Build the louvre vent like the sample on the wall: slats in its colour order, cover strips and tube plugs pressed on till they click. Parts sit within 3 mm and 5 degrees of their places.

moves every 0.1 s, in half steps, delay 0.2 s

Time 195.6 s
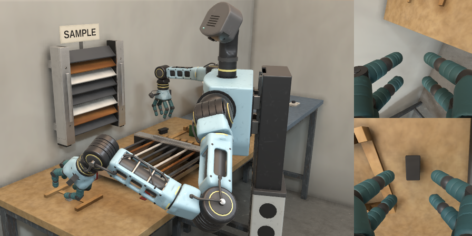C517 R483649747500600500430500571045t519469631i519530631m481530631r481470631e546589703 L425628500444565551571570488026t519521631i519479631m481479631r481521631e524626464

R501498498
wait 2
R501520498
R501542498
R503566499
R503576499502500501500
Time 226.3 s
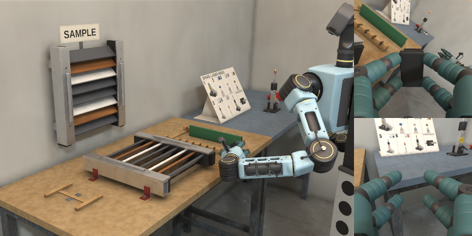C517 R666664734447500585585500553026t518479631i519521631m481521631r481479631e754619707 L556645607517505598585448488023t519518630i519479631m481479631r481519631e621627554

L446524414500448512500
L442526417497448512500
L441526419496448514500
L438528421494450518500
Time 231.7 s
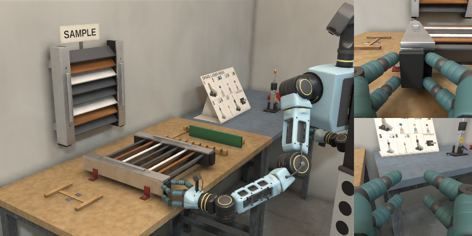C517 R666664734447500585585500553026t518479631i519521631m481521631r481479631e754619707 L495664565417499555555500583031t519523630i519475631m481476631r481523630e604642572

L525496482r500499500
L517498487t500501500m500499500r500501500
Lt500502500i500499500
L504500498r500501500
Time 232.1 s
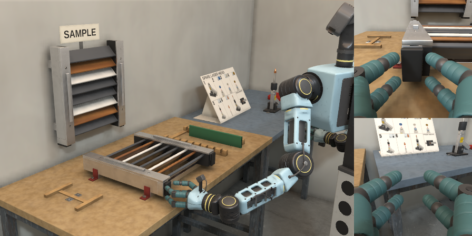C517 R666664734447500585585500553026t518479631i519521631m481521631r481479631e754619707 L499664562417500556556500583032t519523630i519476631m481476631r481525631e606642571

Lt500497501i500504501m500504500r500496500
hold
Lm500504500r500495500
Lt500495500i500505500m500504500r500496500
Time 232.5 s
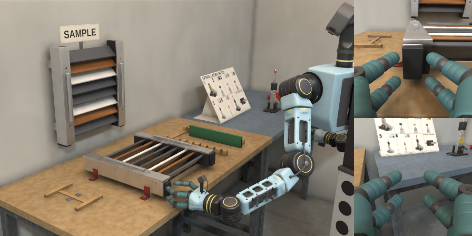C517 R666664734447500585585500553026t518479631i519521631m481521631r481479631e754619707 L499664562417500556556499583029t519522631i519477631m481477631r481523631e606642570

Lt500495500i500506500m500504500r500496500
Lt500495500i500506500m500504500r500496500
Lt500495500i500506500m500504500r500496500
Lt500495500i500506500m500504500r500496500
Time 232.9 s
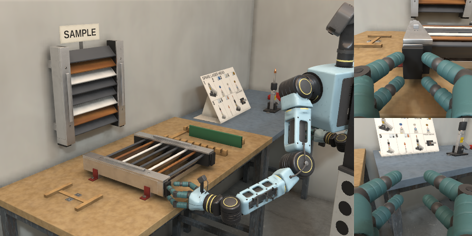C517 R666664734447500585585500553026t518479631i519521631m481521631r481479631e754619707 L499664562417500556556499583017t519517631i519483631m481482631r481518631e606642570

Lt500495500i500506500m500504500r500496500
Lt500495500i500506500m500504500r500499500
Lt500495500i500506500m500504500r500502500
Lt500495500i500506500m500504500r500502500
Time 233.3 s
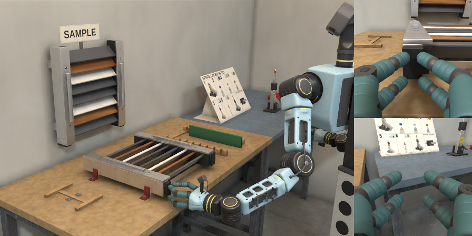C517 R666664734447500585585500553026t518479631i519521631m481521631r481479631e754619707 L499664562417500556556499583005t519511631i519490631m481486631r481514631e606642570

Lt500495500m500499500
Lt500494497i500510495m500508497r500490497
L498498503t500491496i500514493m500513495r500485495
L491498507t500497498i500506497m500505499r500493499
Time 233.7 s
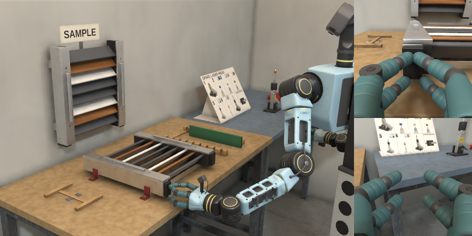C517 R666664734447500585585500553026t518479631i519521631m481521631r481479631e754619707 L499664562417500556556499583000t519506631i519494632m481489630r481515630e606642570

L487500511
L484500511t500498499
L484500511
L480500514t500493497i500511495m500506497r500493497
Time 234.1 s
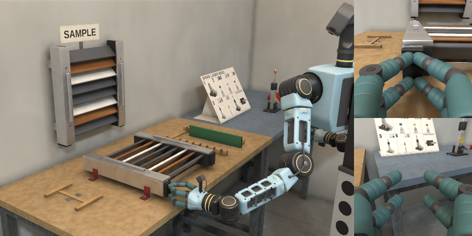C517 R666664734447500585585500553026t518479631i519521631m481521631r481479631e754619707 L498664563417500556556499583000t519507631i519495631m481494629r481509630e605642571

L474500517t500484491i500524485m500520489r500480489
L470500519t500475485i500535474m500530478r500469479
L471500522i500535473r500470479
hold
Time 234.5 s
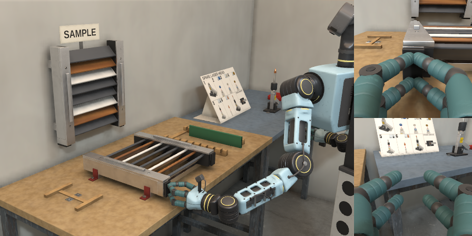C517 R667664733446499584584500554026t518479631i519521631m481521631r481479631e754619707 L497664563417500556556499583000t519506630i519496630m481497628r481507628e604642571

L482500515i500534474r500471480
L494500506
L499500502
hold
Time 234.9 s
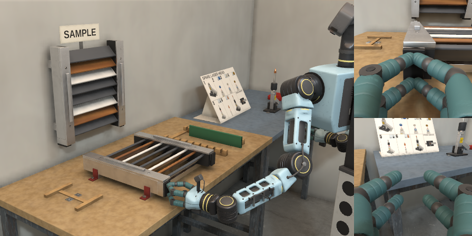C517 R667664733447499585585500553026t518479631i519521631m481521631r481479631e754619707 L496664564417499556556499583000t518505630i519496630m481497628r481506628e604642571

hold
L499500506
hold
hold
hold
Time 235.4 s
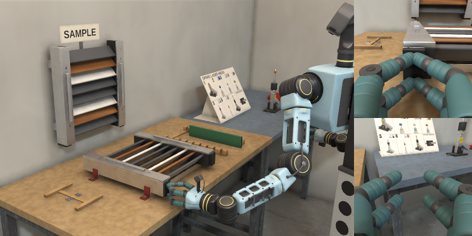C517 R667664734447500585585500553026t518479631i519521631m481521631r481479631e754619707 L496664564417499556556499583000t519505630i519496630m481497628r481506628e604642571

L514498492
L533498480t500477486m500527480
L558490462t500486491i500524484m500518488r500480488
L573478452t500504499i500501497m500498499r500500499
L576458450t500516501i500483501m500482503r500515503
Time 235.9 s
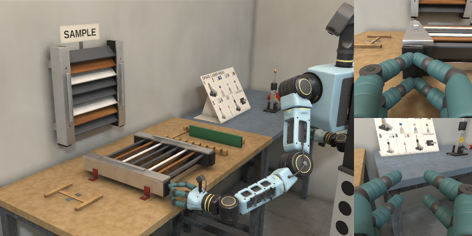C517 R666664734447500585585499553026t518479631i519521631m481521631r481479631e754619707 L500664561417500556556499583000t519505630i519496630m481497628r481507628e607642571

L569442455t500516502i500481501m500481503r500516503e563480477
L556436464
L544442473m500492501
L528460484t500502500
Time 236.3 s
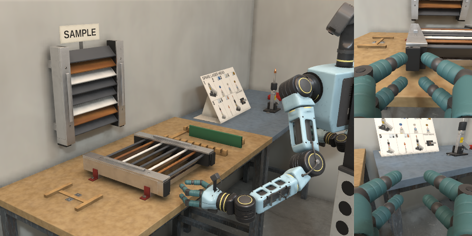C517 R666664734447500585585500553026t518479631i519521631m481521631r481479631e754619707 L511657554417500556556499583025t519521631i519480631m481480631r481520631e617639567

hold
Lr500501500
hold
hold
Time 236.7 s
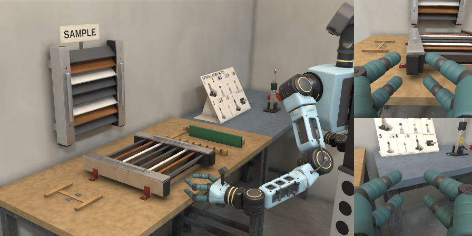C517 R666664734447500585585500553026t518479631i519521631m481521631r481479631e754619707 L515652552417500556556499583030t519523631i519477631m481477631r481522631e620638566

hold
hold
hold
hold
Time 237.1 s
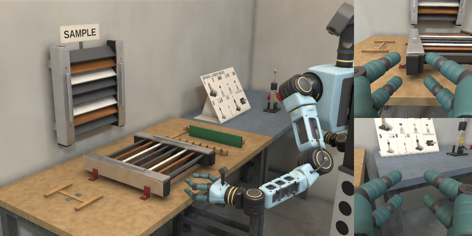C517 R666664734447500585585500553026t518479631i519521631m481521631r481479631e754619707 L515652552417500556556499583030t519523631i519477631m481477631r481523631e620638566

hold
hold
hold
hold
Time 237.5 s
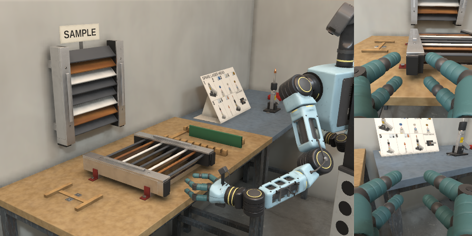C517 R666664734447500585585500553026t518479631i519521631m481521631r481479631e754619707 L515652552417500556556499583030t519523631i519477631m481477631r481523631e620638566

done
